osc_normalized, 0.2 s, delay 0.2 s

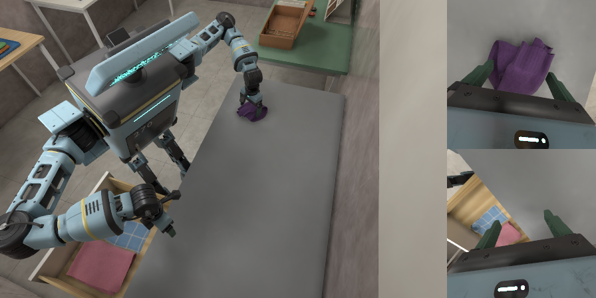R 423 -250 966, 1 -1 -100, 100 0 1, 90. L 264 473 854, -1 0 -100, -99 14 1, 110. Base. Camera 777 -289 1792, -40 41 -82, 76 65 -4

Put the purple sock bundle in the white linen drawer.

[0.000, 0.000, 0.000, 0.000, 0.000, 0.000, -0.63, 0.002, 0.001, -0.016, 0.001, 0.011, -0.001, -0.26, 0.000, 0.000, 0.000]
